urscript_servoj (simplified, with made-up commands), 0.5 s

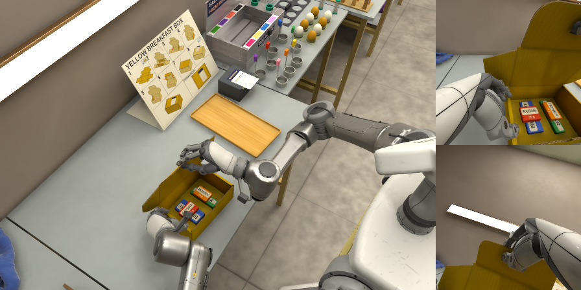R joints 52 32 -76 117 -39 -73 105, 604 60 1067, 75 43 -50, 55 -1 83, 0, tips 18 44 133, 26 60 136, 5 56 134, -11 47 60. L joints 24 51 -41 126 32 -60 89, 578 150 894, 2 -62 -79, -98 -16 10, 60, tips 13 -14 133, 26 -90 135, 7 -90 135, -11 -44 71. Torso joints 722. Base. Camera 130 511 1969, 38 -49 -78, -79 -62 0
right: servoj([0.9088, 0.5657, -1.3231, 2.0493, -0.6801, -1.2659, 1.8378])
right: rq_move(255)
right: set_thumb([0.018, 0.044, 0.133])
right: set_index([0.026, 0.060, 0.136])
right: set_middle([0.005, 0.056, 0.134])
right: set_ring([-0.011, 0.047, 0.060])
left: servoj([0.4109, 0.8816, -0.7114, 2.1998, 0.5546, -1.0425, 1.5483])
left: rq_move(108)
left: set_thumb([0.013, -0.014, 0.133])
left: set_index([0.026, -0.090, 0.135])
left: set_middle([0.007, -0.090, 0.135])
left: set_ring([-0.011, -0.044, 0.071])
set_torso([0.722])
set_base([0.000, 0.000, 0.0000])

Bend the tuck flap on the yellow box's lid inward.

right: servoj([0.8447, 0.5547, -1.3862, 1.9253, -1.0102, -1.2249, 1.9589])
right: set_thumb([0.018, 0.066, 0.124])
right: set_index([0.021, 0.042, 0.128])
right: set_middle([0.005, 0.045, 0.129])
left: servoj([0.4094, 0.8748, -0.7236, 2.1805, 0.5548, -1.0347, 1.5343])
left: rq_move(104)
left: set_thumb([0.013, -0.014, 0.134])
left: set_index([0.023, -0.092, 0.135])
left: set_middle([0.009, -0.091, 0.136])
set_torso([0.721])
set_base([0.000, 0.000, -0.0004])
